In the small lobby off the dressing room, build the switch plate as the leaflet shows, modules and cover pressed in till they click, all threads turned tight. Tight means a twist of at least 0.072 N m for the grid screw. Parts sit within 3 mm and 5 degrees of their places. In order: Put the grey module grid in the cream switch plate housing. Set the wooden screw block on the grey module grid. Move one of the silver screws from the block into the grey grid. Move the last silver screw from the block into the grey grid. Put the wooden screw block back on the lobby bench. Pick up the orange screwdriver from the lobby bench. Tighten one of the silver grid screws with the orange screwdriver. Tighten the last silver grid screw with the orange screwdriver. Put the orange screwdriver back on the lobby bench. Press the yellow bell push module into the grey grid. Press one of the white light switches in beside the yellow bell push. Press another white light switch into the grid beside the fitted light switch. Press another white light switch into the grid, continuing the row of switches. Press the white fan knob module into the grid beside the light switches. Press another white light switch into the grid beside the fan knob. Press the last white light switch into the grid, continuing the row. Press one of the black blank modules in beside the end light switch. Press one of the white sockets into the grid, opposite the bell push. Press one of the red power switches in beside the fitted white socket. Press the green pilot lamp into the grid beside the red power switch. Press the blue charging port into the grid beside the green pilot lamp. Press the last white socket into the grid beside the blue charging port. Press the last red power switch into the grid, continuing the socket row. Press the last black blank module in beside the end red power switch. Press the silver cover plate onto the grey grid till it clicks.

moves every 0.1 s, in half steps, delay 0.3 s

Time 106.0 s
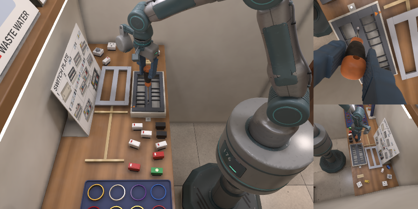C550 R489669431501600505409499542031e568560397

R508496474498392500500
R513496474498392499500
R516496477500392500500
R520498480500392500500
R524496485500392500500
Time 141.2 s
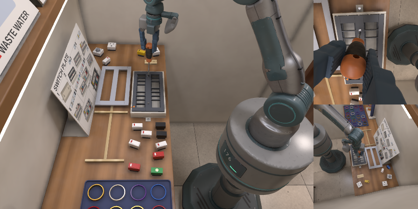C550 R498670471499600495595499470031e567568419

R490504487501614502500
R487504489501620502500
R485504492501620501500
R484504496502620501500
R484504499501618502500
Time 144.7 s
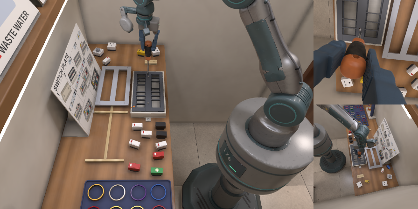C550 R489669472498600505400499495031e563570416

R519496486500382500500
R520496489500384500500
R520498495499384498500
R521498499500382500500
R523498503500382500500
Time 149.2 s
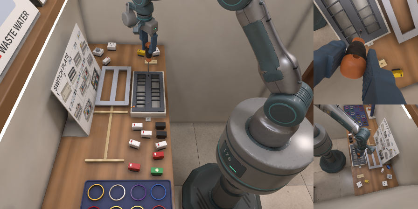C550 R491671476503600503434500575031e560573420

R510500503502548501500
R510500502502548501500
R510500501502546501500
R510500500502546500500
R510500500502548500500
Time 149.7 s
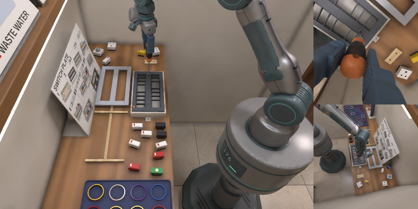C550 R493671477504600501471500596031e561573421

R510500501502548500500
R510500500502548500500
R510500499502546500500
R508500499502530500500
hold
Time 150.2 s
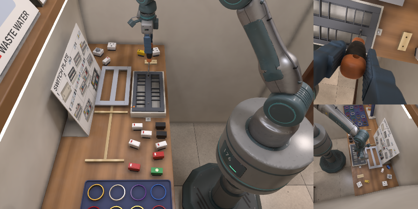C550 R494671477505600499514500599031e562573422

hold
R504492501
R502486499503492501500
R498484501503456501500
R491490498502416499500
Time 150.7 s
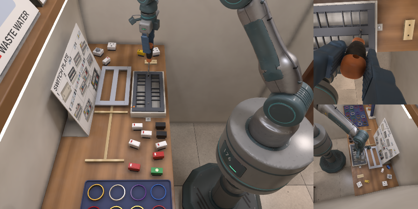C550 R495671477505600499531500595031e562573422

R487496498500396500500
R486498496500394500500
R487496493500394502500
R489496489499392502500
R493496488500392500500
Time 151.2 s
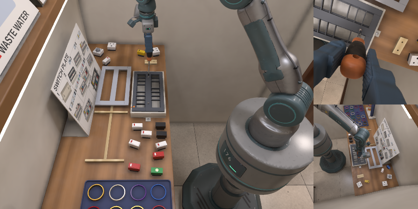C550 R493669477504600503471499596031e561573420

R494496486500394500500
R496496483498394501500
R499498483498392501500
R505498483500392500500
R506496484500392500500
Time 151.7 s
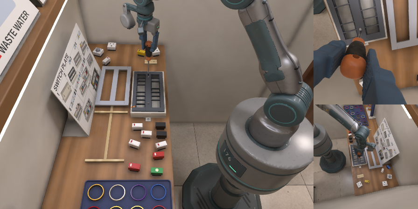C550 R490669474500600505405498530031e562571418

R509494483500392500500
R512496486500394500500
R515498488498394499500
R514498491499400499500
R511504495500436500500
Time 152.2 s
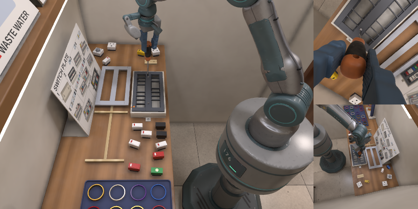C550 R490669470495600503422498437031e565568416

R507510497502476499500
R503508497502496499500
hold
hold
hold
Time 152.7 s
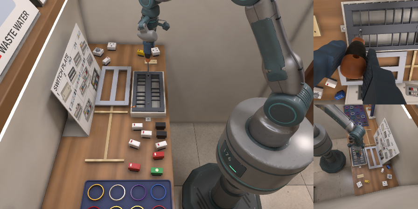C550 R492671468495600501469499405031e565568416

hold
R501502502498506501500
R497502503500522500500
R497502503501540502500
R497502503501548502500
R497502504501548502500
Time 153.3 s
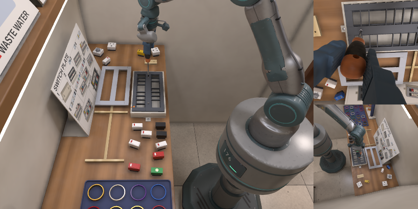C550 R492671469496600500466499406031e564569416

R496502505501548502500
R498502504501548502500
R500502506501548502500
R499502507501548501500
R499502507502548501500
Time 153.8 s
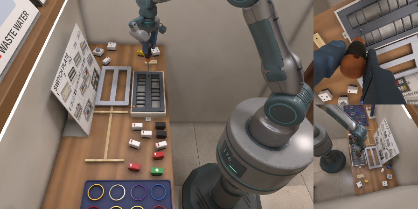C550 R491671470497600502431499428031e563569417

R500502507502548501500
R502502505502548501500
R501502507502550501500
R502500507502550501500
R502500507502548500500
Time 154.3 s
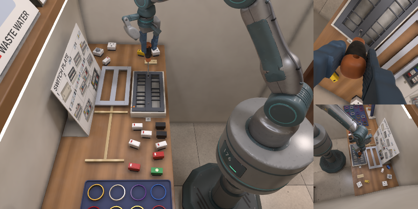C550 R490671471498600503407499463031e562571418

R505500507502548502500
R506500506502548502500
R504500506502548500500
R505500506502548500500
R505500507502550500500
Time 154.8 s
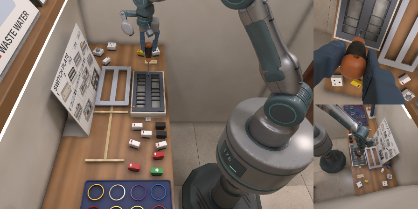C550 R490671473499600504400499506031e562571418

R508500506502550501500
R508500505503548501500
R509500505503548501500
R509500507502548499500
R509500506502548499500
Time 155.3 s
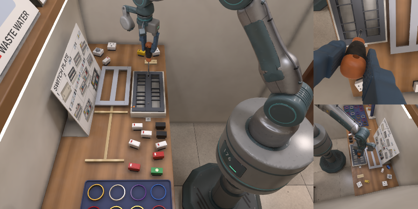C550 R490671475501600504412499548031e561572419

R510500505503548500500
R511500503503550500500
R510500503503550500500
R511500502501548498500
R511500501501548498500
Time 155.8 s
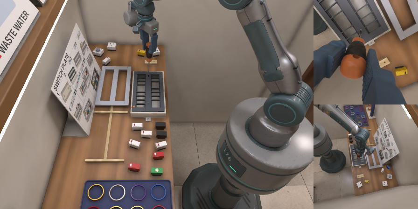C550 R492671476503600503440499580031e561573420

R511500500503548499500
R511500500503548499500
R511500499502546499500
R510500500502536498500
R500496500500484500500
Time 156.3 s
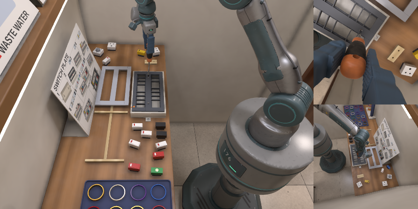C550 R493671477504600501479499598031e561573421

hold
hold
hold
hold
R504498499502502500500
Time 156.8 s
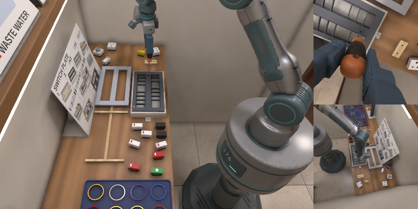C550 R493671477504600501484500599031e561573421

R503500496502506500500
R505500497502516500500
R506500499502526500500
R508500499502530500500
R508500500502530500500
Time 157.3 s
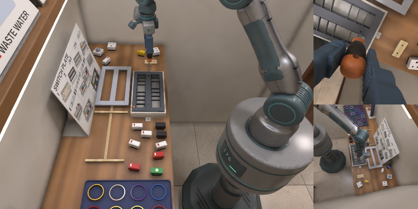C550 R494671476504600502487499599031e561573421

R502496498500500500500
R500496500500488500500
hold
hold
hold
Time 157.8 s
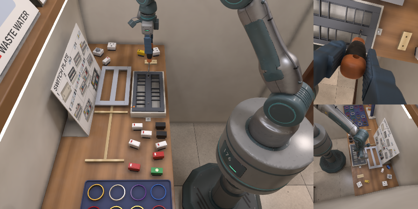C550 R494671476505600501500499600031e561573421

R500486492500488502500
R494478482500470502500
R485480463500438502500
R477492449498408502500
R471500441498394501500
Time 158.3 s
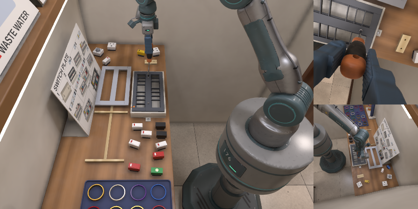C550 R494670476504600502493499600031e562572419

R470500440497392503500
R472498440495394504500
R475500441494394503500
R476500446496404500500
R481502456497420499500
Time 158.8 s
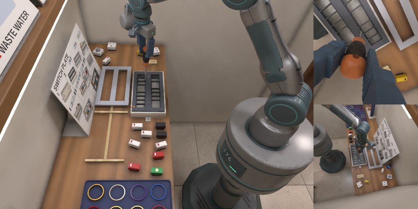C550 R487669462501600503420499560031e561569412

R488506472498452500500
R499512486498482500500
R504514492
R504512488498500500500
R503504478492500500500
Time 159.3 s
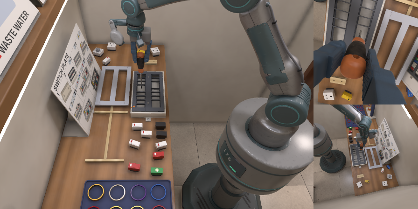C550 R481670451500600500400500498031e559569409

R503500468486500500500
R503500460478500501500
R503502458472500501500
R503504460470500499500
R503504460470500499500
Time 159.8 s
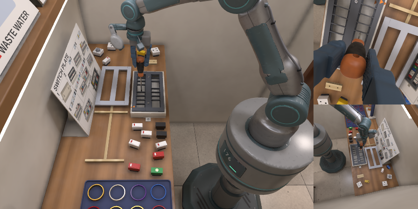C550 R481673446500600494400500497032e558570409

R505506456470500499500
R505508458470502499500
R505510460472502499500
R505510462472500499500
R505512464472500501500
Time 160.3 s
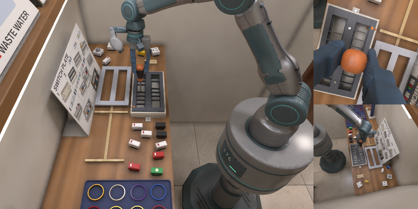C550 R482675436501596471400500497031e556573413

R503512466474500501500
R503510474480500499500
R503502482486500500500
R504490488
R506476486
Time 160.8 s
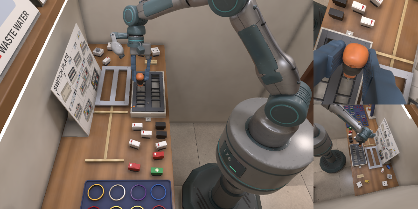C550 R482679427501587451400500497032e553577416

R507464460498492500500
R508460434500486500500
R507472446
R504486480502496500500
hold
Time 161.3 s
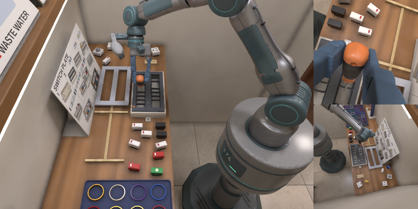C550 R483674421503585448400499494031e555574412

hold
hold
hold
R504496498
R504496498
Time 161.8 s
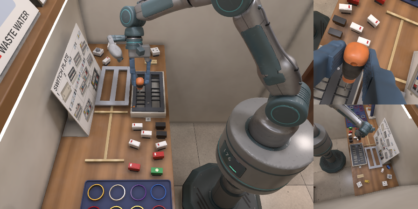C550 R483672416505586448400500490031e555573410

hold
R502496498502500500500
hold
hold
R495494467508464499500
R486492438514428499500
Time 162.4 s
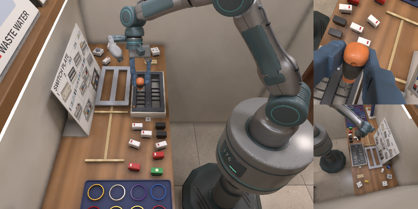C550 R483672416505586449400500491031e555572410

R477496425518410501500
R476498435517408506500
R477498445515408510500
R474498445513410510500
R468500445512410513500
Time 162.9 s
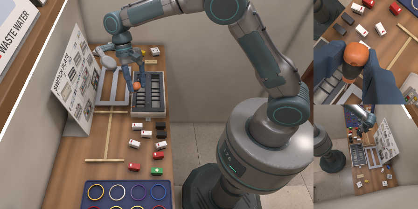C550 R479672404526590466417502444031e546576399

R460504445510410515500
R453510447506410517500
R444518447503410518500
R433526451502414518500
R425532451499418518500
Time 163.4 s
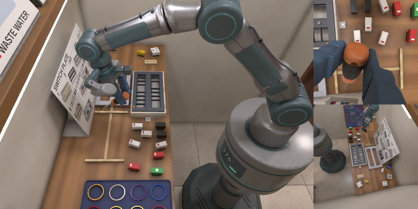C550 R470673390529596501486505401031e541578383

R422538454497422516500
R418540456494426515500
R416544458491426516500
R416544455489426514500
R417544456487426513500
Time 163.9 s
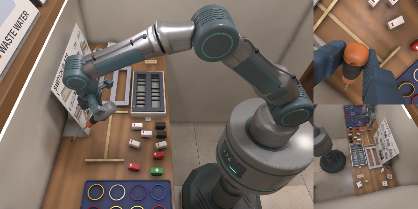C550 R451681377508599515557507418031e534586373

R421542457489432511500
R444544470492450509500
R468544481493470505500
R489538491495488504500
R500534500
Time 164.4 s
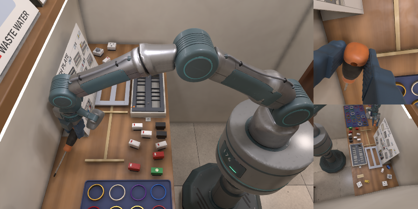C550 R429693366492600506595509469031e525601371

R507536509
R508542514500500500500
R507548517
R509552518
R510550512
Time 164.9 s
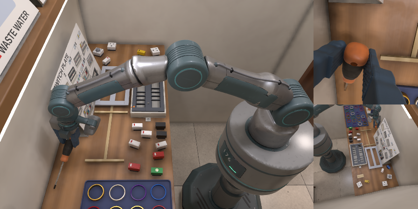C550 R427705365490599502597510477031e522606372

R507540509
R506532507
R505526505
R504518501
R504512501
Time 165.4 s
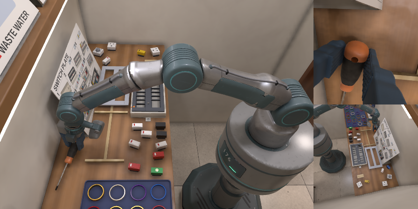C550 R428717369490599501597511477032e520611374

hold
hold
hold
hold
R504496499502498499512
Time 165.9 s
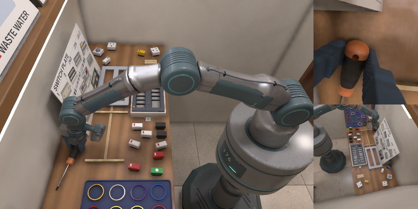C550 R428721369490599502597510477031e519613374

hold
hold
hold
hold
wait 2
R504494499
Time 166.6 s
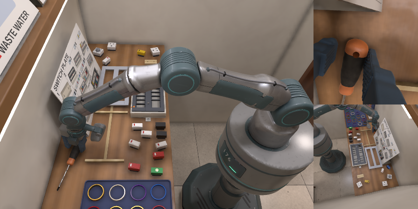C550 R428721369490599502597510478043e519613374

R506490498
R506478498
R504468499
R504464499
R508466500
R534456497499502498500
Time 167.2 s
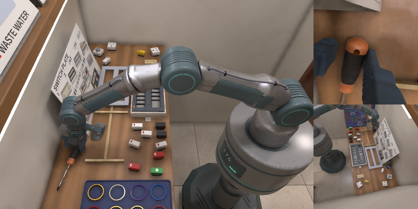C550 R428718369490599502597510478043e520610373

R563438495499502496503
R589426492498502494500
R603428496498502492504
R606436514500502492500
R602444540499502490500
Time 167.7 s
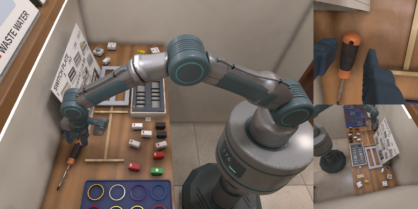C550 R437707369491600502597509477043e529594373

R582462573497504488500
R561478601497504488500
R545494618497502490500
R541500619497502490504
R546514616500502492500
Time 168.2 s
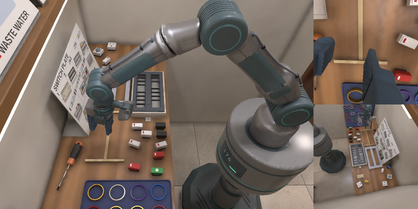C550 R461693379498600500597502474047e542577381

R554528608500502492505
R557542588500502492500
R553546569500502494500
R543540544501502496500
R529526525
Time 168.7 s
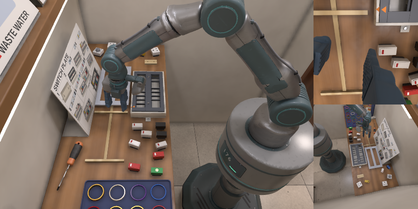C550 R472697409505600498596494473052e544577396

R515510510
hold
hold
hold
hold
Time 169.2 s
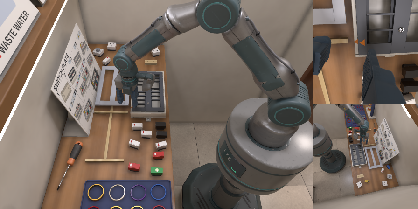C550 R480705418508600498595492471052e544578400

hold
R502498499
hold
R502498499
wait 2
B499498500
B497491500
B495480500
B492470500
B489460500
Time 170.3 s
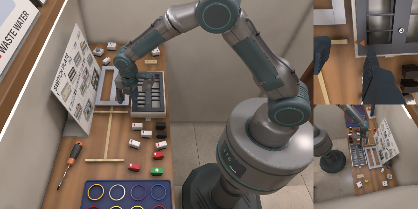C550 R480705419508600498595492471052e544579401

B486452501
B484445501
B483439500
B482435500
B481433501
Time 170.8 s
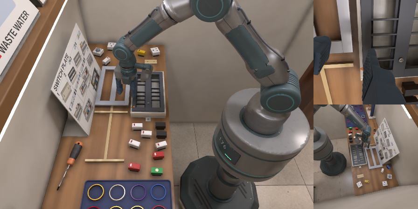C550 R476705439508600498596492472052e540579423

B481433501
B481434500
B482437500
B484441500
B486448500
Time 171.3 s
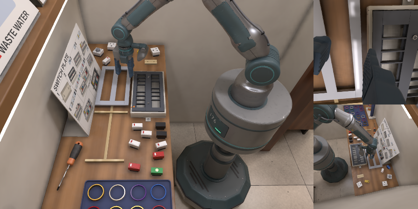C550 R471705473508600498596492472052e534579459

B487456500
B490465500
R503496497500500500500 B493474500
B496485500
hold
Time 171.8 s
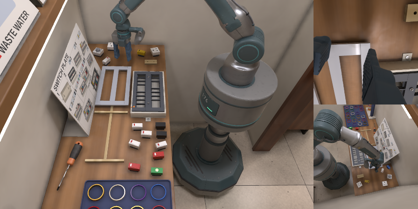C550 R466705502508600498596492472052e530578485

hold
hold
hold
hold
hold
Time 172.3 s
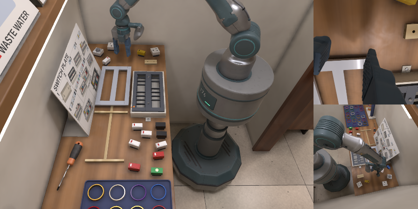C550 R465705507508600498596491472052e529579489

hold
R515500510
R529502525
R554508550
R574512568
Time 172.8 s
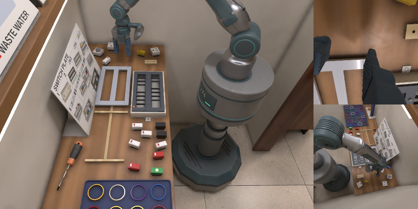C550 R465705507508600498596491472052e530579489

R583514573
R576512569
R556508549
R535506530
R518502512
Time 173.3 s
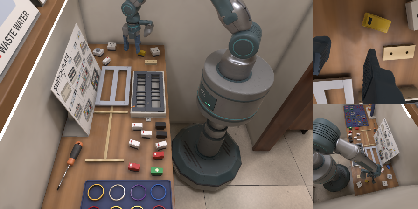C550 R481709522508600497596492472052e537575498

R507498504
hold
hold
R506504500500502500500
R510512499
